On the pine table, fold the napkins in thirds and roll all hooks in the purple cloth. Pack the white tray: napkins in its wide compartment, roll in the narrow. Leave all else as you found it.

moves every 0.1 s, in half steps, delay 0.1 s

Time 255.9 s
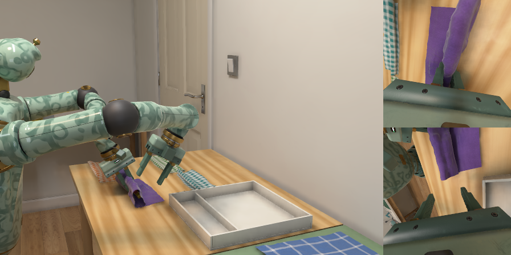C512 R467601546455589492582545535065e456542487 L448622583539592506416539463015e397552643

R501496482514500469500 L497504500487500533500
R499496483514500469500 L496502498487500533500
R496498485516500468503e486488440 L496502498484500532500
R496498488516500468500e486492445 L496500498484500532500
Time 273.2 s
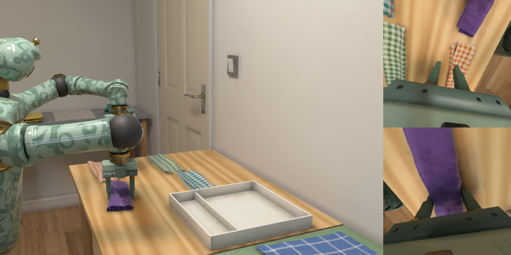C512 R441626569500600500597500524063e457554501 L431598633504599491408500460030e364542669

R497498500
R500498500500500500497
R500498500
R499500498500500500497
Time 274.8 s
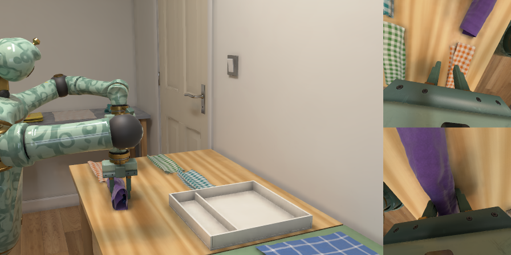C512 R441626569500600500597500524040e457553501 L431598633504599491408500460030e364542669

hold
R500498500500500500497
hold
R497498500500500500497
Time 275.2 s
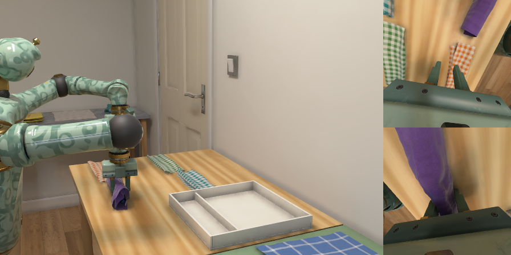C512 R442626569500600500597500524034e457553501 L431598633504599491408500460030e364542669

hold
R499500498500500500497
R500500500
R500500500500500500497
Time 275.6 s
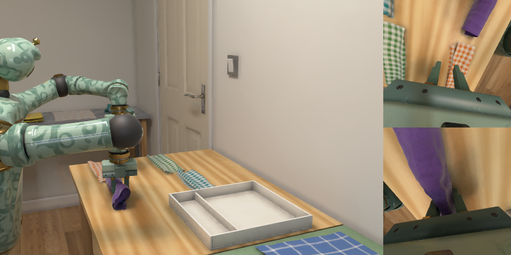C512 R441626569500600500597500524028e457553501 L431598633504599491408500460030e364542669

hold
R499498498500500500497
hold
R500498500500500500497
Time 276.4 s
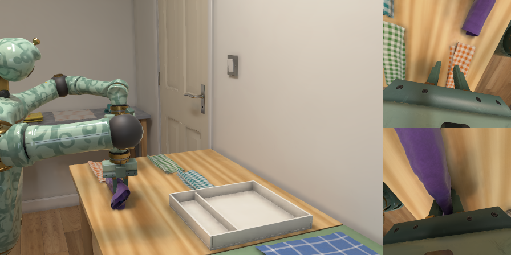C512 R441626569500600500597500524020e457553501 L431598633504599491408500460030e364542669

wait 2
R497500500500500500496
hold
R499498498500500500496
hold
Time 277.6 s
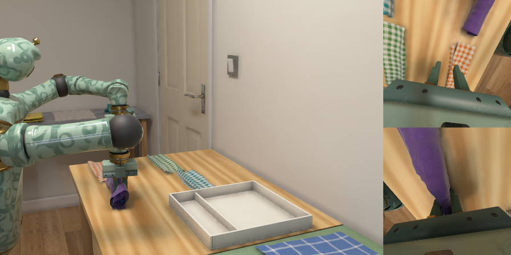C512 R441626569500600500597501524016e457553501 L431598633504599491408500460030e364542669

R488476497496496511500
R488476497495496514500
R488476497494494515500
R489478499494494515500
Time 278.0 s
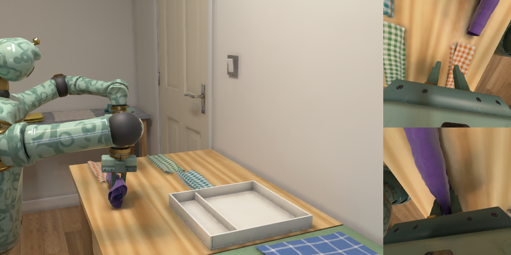C512 R439621568491599496596510527016e457551502 L431598633504599491408500460030e364542669

R489478499494494515500
R490478497493494518500
R490480497492494522500
R489480499491494525500
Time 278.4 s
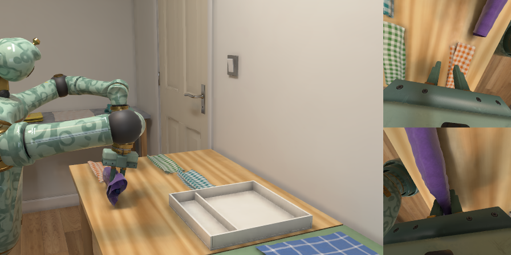C512 R436616568479597491592523531016e456551503 L431598633504599491408500460030e364542669

R489480499492492526500
R490482497492492526500
R493486498493494523500
R494490499495496516500
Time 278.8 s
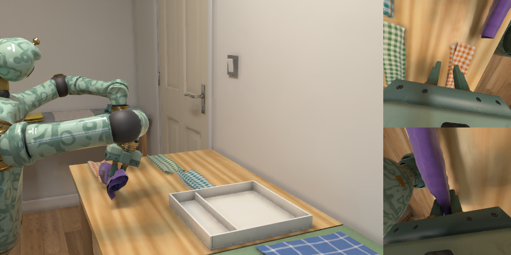C512 R435613568462591484584542534016e456551506 L431598633504599491408500460030e364542669

R498496501
R504502502
R508508504502498499500
R512512506500498497500
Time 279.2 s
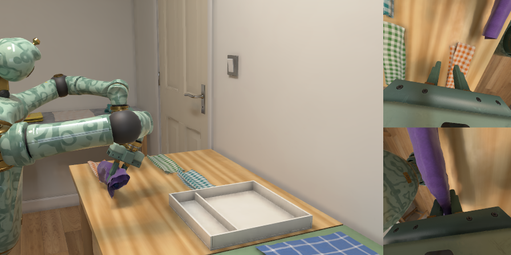C512 R435613568457588482582547534016e456552508 L431598633504599491408500460030e364542669

R513512507502500496500
R515514506502500496500
R516514508504500495500
R516514508502500493500
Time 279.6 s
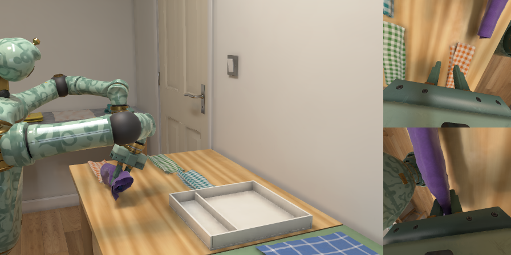C512 R438616570459590482582544535016e455553509 L431598633504599491408500460030e364542669

R513514507504500492500
R512514506505500491500
R514514505506500485500
R514514505508500481500
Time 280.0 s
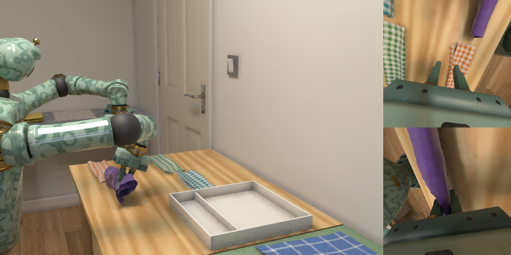C512 R441619571465593485585538536016e456554509 L431598633504599491408500460030e364542669

R512514506510500480500
R509514505511500479500
R509514505510500477500
R508510504510500480500
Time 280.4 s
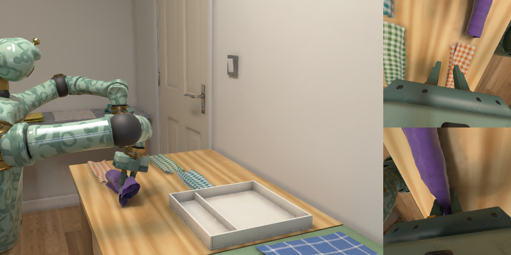C512 R444623572480598492590522538016e456554507 L431598633504599491408500460030e364542669

R507508502508500481500
R504508502508500481500
R504506502508500481500
R503504500508500484500
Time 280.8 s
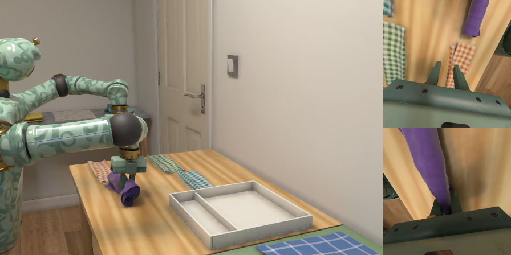C512 R446625573494600497592506539016e456553505 L431598633504599491408500460030e364542669

hold
hold
hold
hold
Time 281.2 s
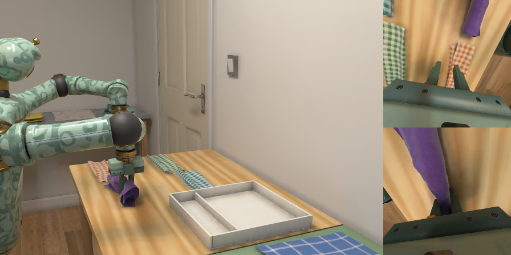C512 R446625573500600500592500539016e456553504 L431598633504599491408500460030e364542669

R499500498500500500510
hold
hold
R498500501
hold
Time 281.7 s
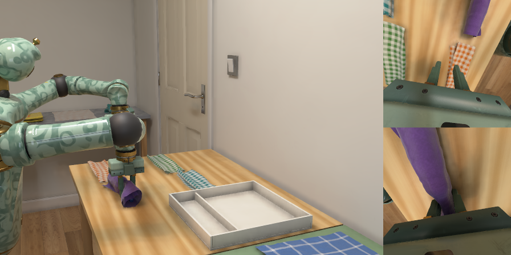C512 R446625573500600500592500539026e456553505 L431598633504599491408500460030e364542669

R500496500
R499492498
R499490498
R499490498
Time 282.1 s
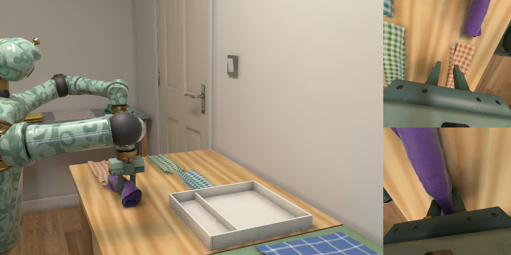C512 R446625573500600500592500539026e456552504 L431598633504599491408500460030e364542669

R500490500
R500490500
hold
hold
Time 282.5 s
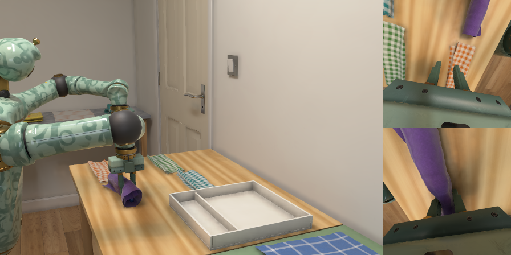C512 R446623573500600500592500539026e456551504 L431598633504599491408500460030e364542669

R497498500500500500496
hold
R499498498500500500496
R499500498
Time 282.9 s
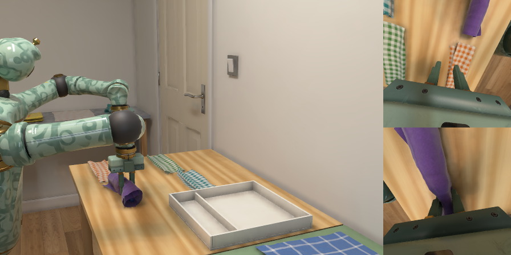C512 R446623573500600500592500539018e456551504 L431598633504599491408500460030e364542669

R500500500500500500496
hold
R499500498500500500496
hold
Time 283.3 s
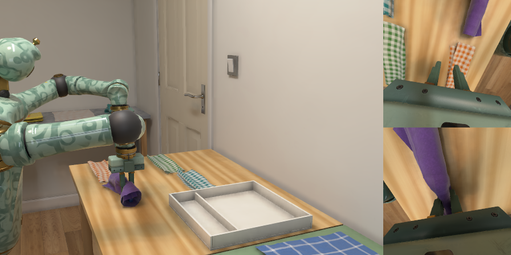C512 R446623573500600500592501539016e456551504 L431598633504599491408500460030e364542669

hold
hold
R493490498496500505500
R488478494494500512500
R486474495494500515500
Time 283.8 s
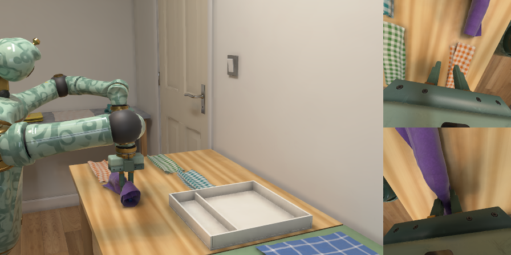C512 R445621573495600498592505539015e456550504 L431598633504599491408500460030e364542669

R488474494494500515500
R485478494492500516500
R485478494492500516500
R485480494492500516500
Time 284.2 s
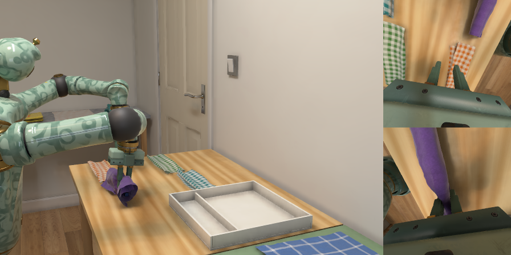C512 R442616571484598493590518539015e456549505 L431598633504599491408500460030e364542669

R487482493493500518500
R485484494492500519500
R485486494490500520500
R484486492490500523500
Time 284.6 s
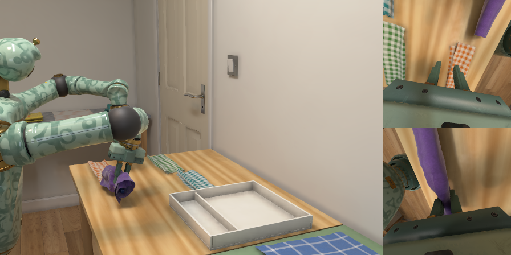C512 R439613570470595487587532537015e456549507 L431598633504599491408500460030e364542669

R483486491490500523500
R484488492490500523500
R485490494490500523500
R486492495492500519500
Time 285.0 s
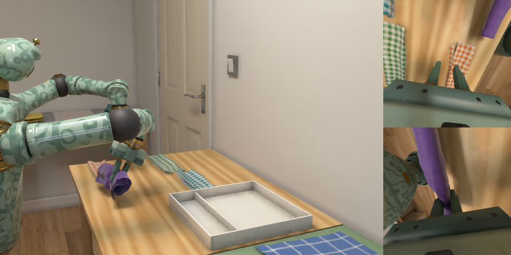C512 R436611569454587481580549534015e455551509 L431598633504599491408500460030e364542669

R489494496494500515500
R494498495496500511500
R498504497496500508500
R500512500
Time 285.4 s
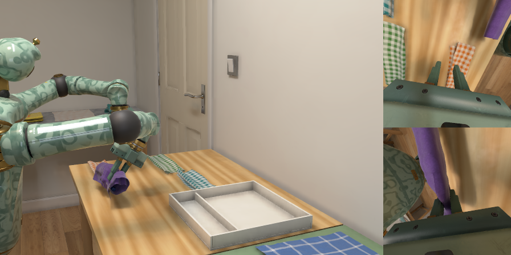C512 R435610568447582478575558532015e455553510 L431598633504599491408500460030e364542669

R501518502498500501500
R504520502
R506522501
R507520502
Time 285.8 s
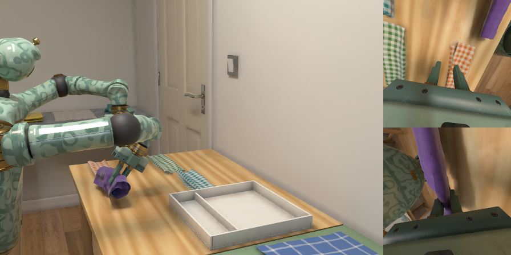C512 R435615569446581477575558532015e455555512 L431598633504599491408500460030e364542669

R508516504
R509512505502500499500
R511508504502500496500
R515506506504500495500
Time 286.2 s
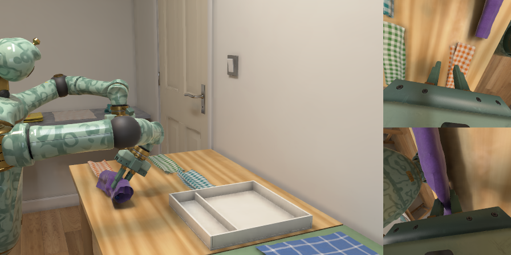C512 R438618570447582477575557532015e455557513 L431598633504599491408500460030e364542669

R516504508502500493500
R516504508504500492500
R516504508505500491500
R518504507504500489500
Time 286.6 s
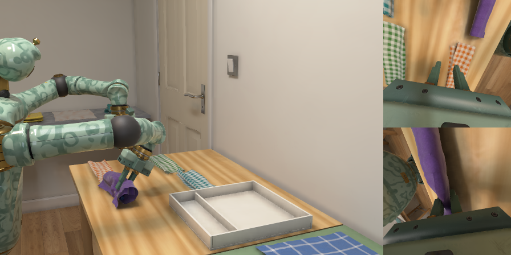C512 R441619571452585480578552534015e454556514 L431598633504599491408500460030e364542669

R518504507504500489500
R515504506506500488500
R512504506506500485500
R512504506508500481500
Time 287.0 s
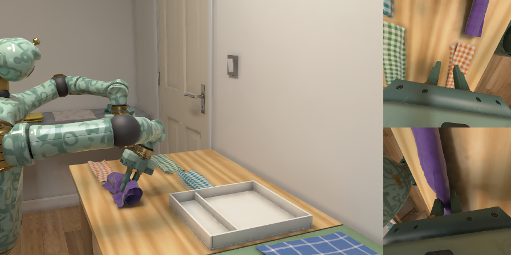C512 R445621573460590483583543535015e454555513 L431598633504599491408500460030e364542669

R509504505510500480500
R510504503512500476500
R510504503512500470500
R508504504516500468500
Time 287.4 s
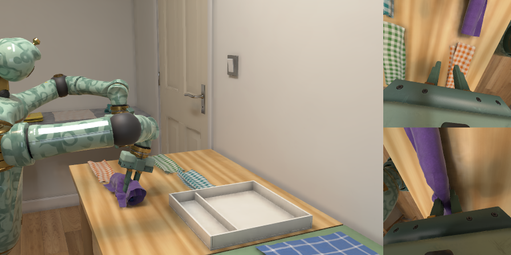C512 R447622574477597490589525538015e455553509 L431598633504599491408500460030e364542669

R505502504514500469500
R504500502510500480500
R500500500
hold
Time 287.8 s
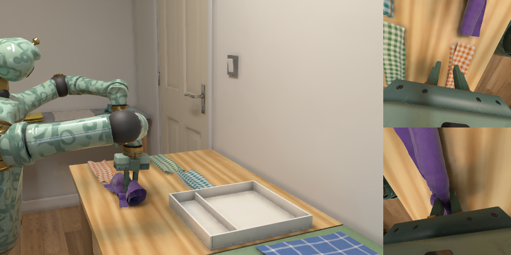C512 R448622574492600497592508539015e456552506 L431598633504599491408500460030e364542669

hold
hold
hold
hold
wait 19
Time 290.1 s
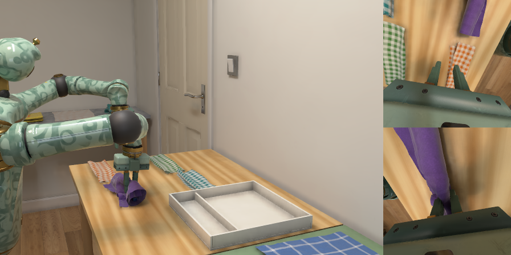C512 R448622574492600497592509539015e456552506 L431598633504599491408500460030e364542669

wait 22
R500502500500500497510
R500502500501500494515
R499502498502500493500
R499502498504500492500
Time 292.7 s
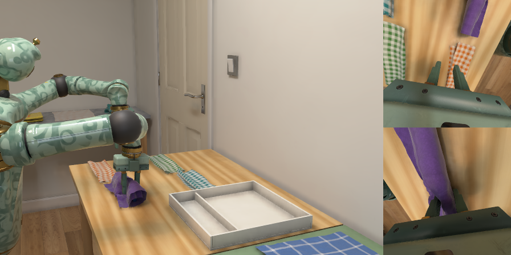C512 R448623574495600498592506539030e456551506 L431598633504599491408500460030e364542669

R499504498504500492500
R500506500502500493500
R497506500504500495500
R497506500505500494500
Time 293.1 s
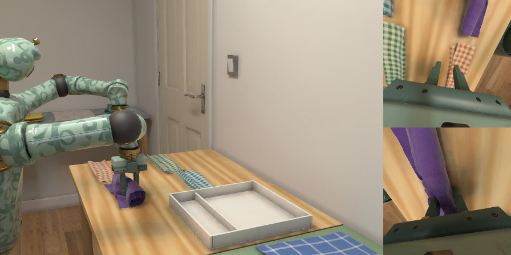C512 R448624574500600500592500539030e456552505 L431598633504599491408500460030e364542669

R497506500504500492500
R499506498502500493500
hold
hold
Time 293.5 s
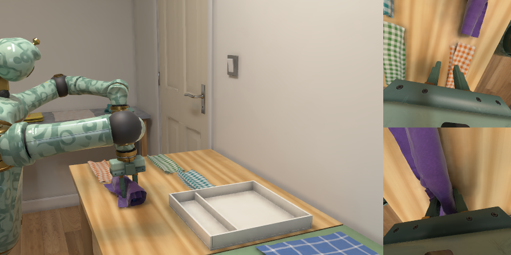C512 R448625574504600502592495539030e456552505 L431598633504599491408500460030e364542669

hold
R497500500
hold
R499502498500500500508
R499502498
R497502500500500500507
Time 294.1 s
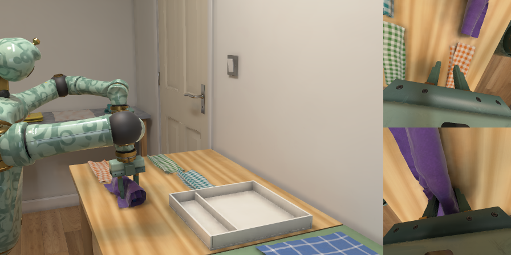C512 R448626574504600502592495539038e456552505 L431598633504599491408500460030e364542669

hold
R496500498500500500506
hold
hold
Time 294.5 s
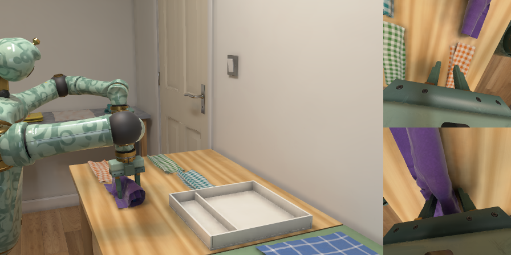C512 R447626574504600502592496539051e456552505 L431598633504599491408500460030e364542669

R499502498
R499502498500500497507
R499500498
R496500498500500500507
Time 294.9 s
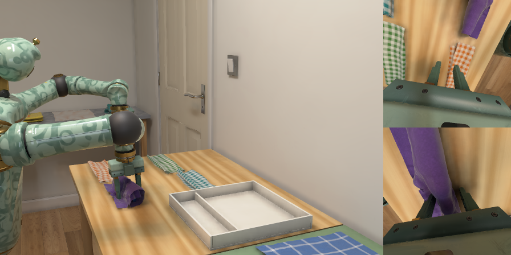C512 R447626574505600502592495539058e456552505 L431598633504599491408500460030e364542669

hold
R496500498500500500506
hold
R497502500502500499507
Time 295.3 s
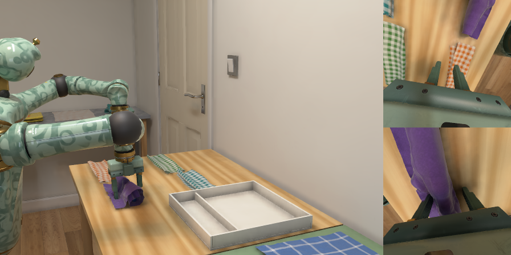C512 R447626573504600502592495539071e456552505 L431598633504599491408500460030e364542669

R497500500
hold
R499502498
hold
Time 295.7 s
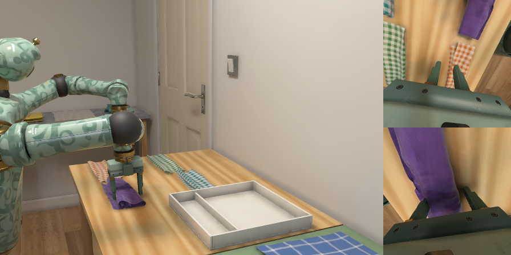C512 R446626573504600502592495539078e456552504 L431598633504599491408500460030e364542669

R499500498
hold
hold
R500488500498500501500
R499474498498500504500
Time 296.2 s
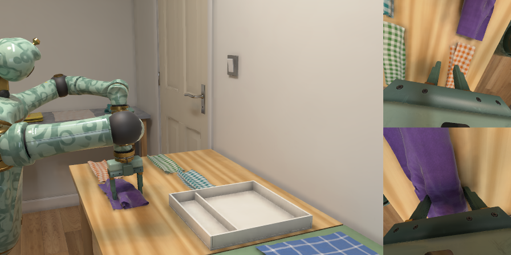C512 R446625573504600502592496539078e456551504 L431598633504599491408500460030e364542669

R497468500498500504500
R497472500498500504500
R497480500
R496484498498500501496
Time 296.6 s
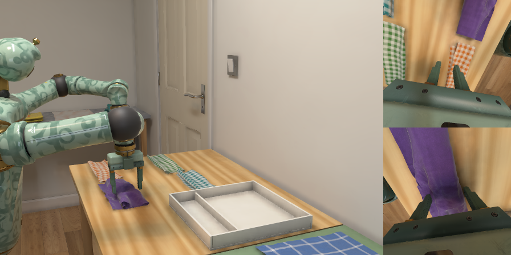C512 R446619573501600501592499539078e456548504 L431598633504599491408500460030e364542669

R491490495498500501500 L499500498
R484494492500500500496
R476498488500500500500
R469498486500500500496
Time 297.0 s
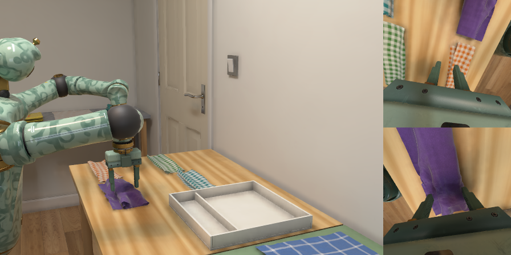C512 R443618572501600500592499539070e456548503 L431599633504599491408500460030e364542669

R463498485
R463496485500500500496
R468498484
R475500487500500500496
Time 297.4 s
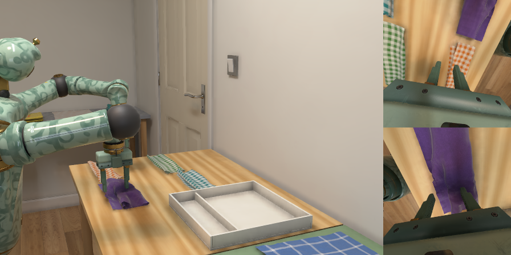C512 R436618569501600500592499539062e456547502 L431599633504599491408500460030e364542669

R480502490
R482506493498500501496
R486512495
R489516496501500502496
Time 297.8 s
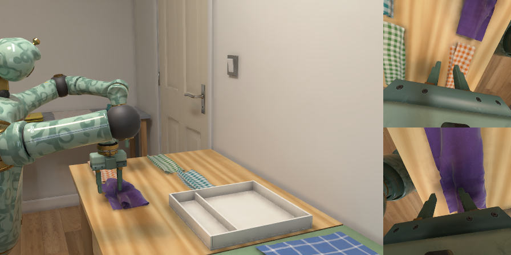C512 R432619567501600500592500539054e456548502 L431599633504599491408500460030e364542669

R492516496
R494516495500500500496
R496516498
R497514500498500501496
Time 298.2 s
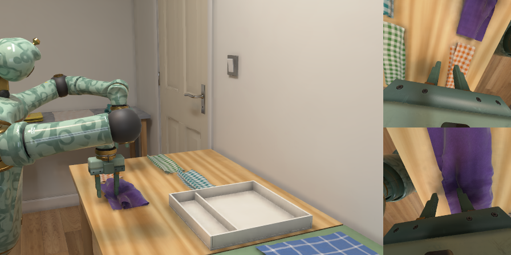C512 R431623567500600500592500539046e457550502 L431599633504599491408500460030e364542669

R500512500
R500512500500500503496
hold
R499502498500500500496
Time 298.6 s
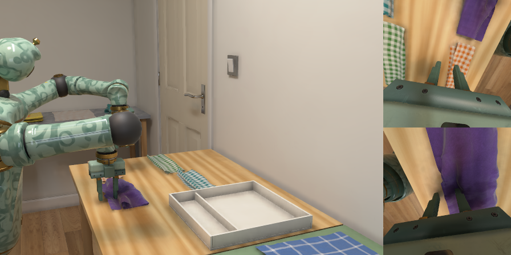C512 R431626567499600499592502539038e457552503 L431599633504599491408500460030e364542669

hold
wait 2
R500500500
R498504501
R497506500
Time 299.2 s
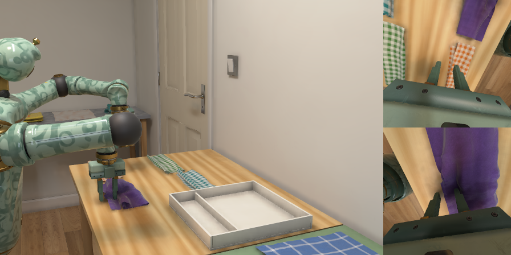C512 R431626567499600499592501539034e457552503 L431599633504599491408500460030e364542669

R499504498500500500497
R499504498
R499504498498500501497
hold
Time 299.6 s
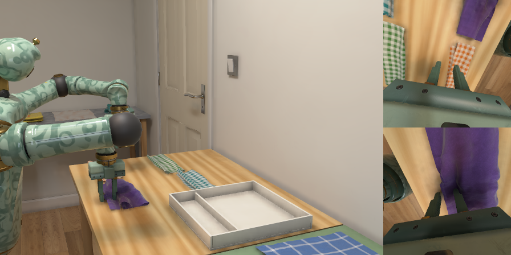C512 R431626567499600499592501539028e457552503 L431599633504599491408500460030e364542669

R499504498500500500497
hold
R499504498500500503497
hold
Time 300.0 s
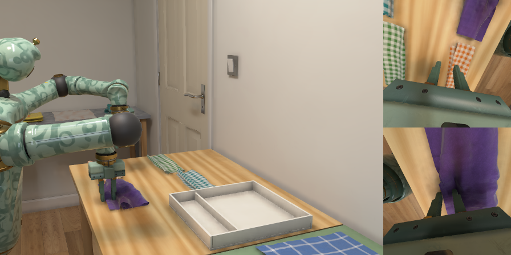C512 R431626567499600500592501539022e457553503 L431599633504599491408500460030e364542669

R498504497498500501497
hold
R499504498500500500497
hold
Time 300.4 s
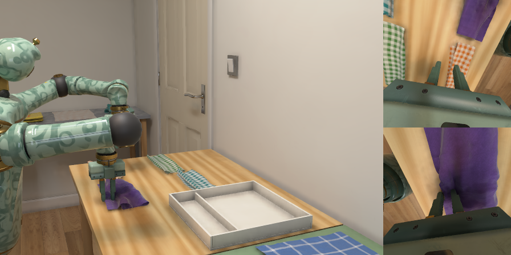C512 R431626567499600500592501539017e457552503 L431599633504599491408500460030e364542669

R499504498498500501497
hold
R499504498500500500497
hold
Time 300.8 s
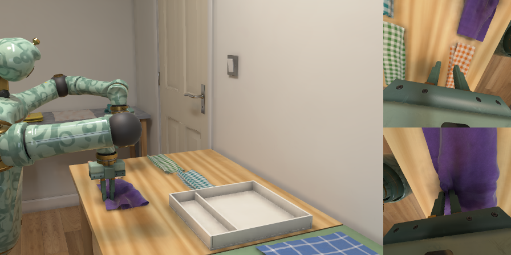C512 R431626567499600500592501539011e457552503 L431599633504599491408500460030e364542669

R498504497498500501497
hold
hold
R499506498
R499504498501500502497
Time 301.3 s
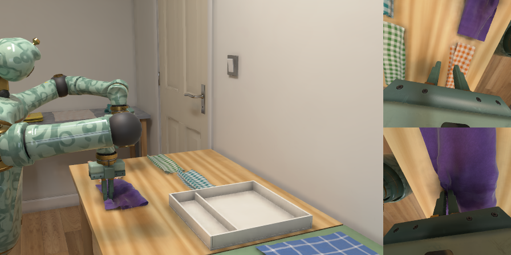C512 R431626567499600499592501539007e457552503 L431599633504599491408500460030e364542669

hold
hold
hold
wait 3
R496490498
